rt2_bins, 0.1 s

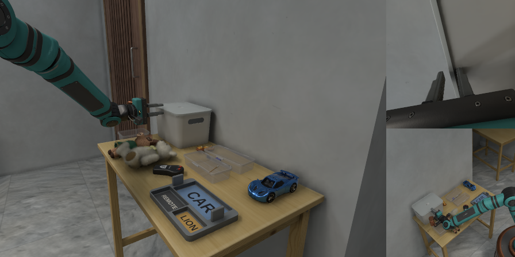R 846 -316 157, 52 -85 0, 0 0 -100, 26. Base. Camera -204 -440 370, 96 -2 -28, -2 -100 1

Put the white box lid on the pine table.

0 128 128 128 128 128 129 196 128 128 128
